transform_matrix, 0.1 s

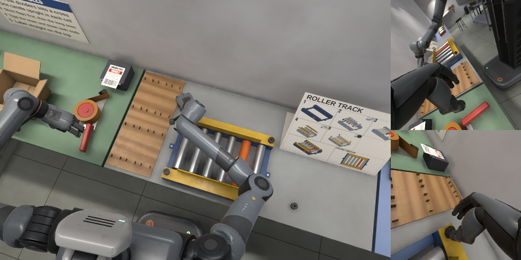R 627 -7 96, 0 0 -100, 86 52 0, 35, tips 10 20 123, 26 72 125, 6 72 125, -13 40 67. L 399 380 211, 1 1 -100, 0 100 1, 43, tips 17 -17 124, 26 -76 125, 6 -76 125, -13 -40 66. Base. Camera 121 -177 1221, 35 8 -93, 21 -98 -1
right matrix: -0.516 0.856 -0.001 0.627 0.856 0.516 -0.003 -0.007 -0.002 -0.003 -1.000 0.096; gripper: 0.035; thumb: 0.010 0.020 0.123; index: 0.026 0.072 0.125; middle: 0.006 0.072 0.125; ring: -0.013 0.040 0.067
left matrix: -1.000 0.004 0.008 0.399 0.004 1.000 0.007 0.380 -0.008 0.007 -1.000 0.211; gripper: 0.043; thumb: 0.017 -0.017 0.124; index: 0.026 -0.076 0.125; middle: 0.006 -0.076 0.125; ring: -0.013 -0.040 0.066
base: 0.000 0.000 0.000

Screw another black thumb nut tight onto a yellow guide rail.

right matrix: -0.540 0.842 -0.002 0.639 0.842 0.540 0.006 0.003 0.006 0.002 -1.000 0.096; gripper: 0.037; thumb: 0.017 0.018 0.125; index: 0.025 0.071 0.125; middle: 0.006 0.072 0.124; ring: -0.013 0.040 0.066
left matrix: -1.000 0.004 0.006 0.400 0.004 1.000 0.005 0.382 -0.006 0.005 -1.000 0.210
